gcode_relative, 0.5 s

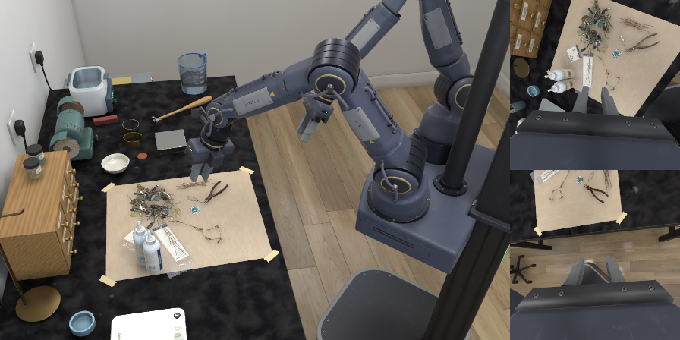R 414 47 968, 21 41 -89, 72 -68 -15, 40. L 508 414 1011, 28 15 -95, -37 -89 -25, 23. Camera -216 1198 1936, 44 -62 -65, -81 -58 1

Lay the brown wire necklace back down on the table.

T2 G91 G1 X35.7 Y-1.4 Z-92.1 A-5.2 B7.4 C17.3 S23.4
